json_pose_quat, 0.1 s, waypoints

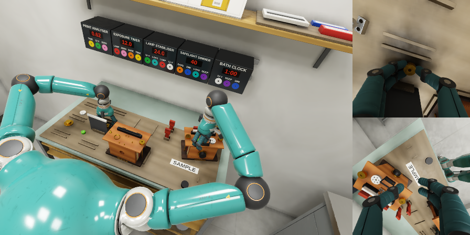R 431 -346 227, 0 -1 -100, -89 47 -1, 29, tips 0 -24 145, 12 22 147, -12 22 146. L 499 189 26, 0 0 -100, 25 -97 0, 15, tips 0 16 144, 12 -17 146, -12 -16 146. Base. Camera -101 -327 823, 72 15 -68, 32 -94 13
{"right": {"position": [0.431, -0.346, 0.227], "rotation": [0.001, 0.517, -0.856, 0.006], "gripper": 0.029, "thumb": [0.000, -0.024, 0.145], "index": [0.012, 0.022, 0.147], "middle": [-0.012, 0.022, 0.146]}, "left": {"position": [0.499, 0.189, 0.026], "rotation": [0.001, 0.992, 0.128, 0.001], "gripper": 0.015, "thumb": [0.000, 0.016, 0.144], "index": [0.012, -0.017, 0.146], "middle": [-0.012, -0.016, 0.146]}, "base": [0.000, 0.000, 0.000]}

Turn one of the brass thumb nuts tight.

{"right": {"gripper": 0.028, "index": [0.012, 0.022, 0.146], "middle": [-0.012, 0.021, 0.146]}, "left": {"position": [0.499, 0.189, 0.073], "rotation": [0.001, 0.992, 0.128, 0.002], "gripper": 0.000, "thumb": [0.000, 0.007, 0.141], "index": [0.012, -0.007, 0.143], "middle": [-0.012, -0.006, 0.143]}, "base": [0.000, 0.000, -0.001]}
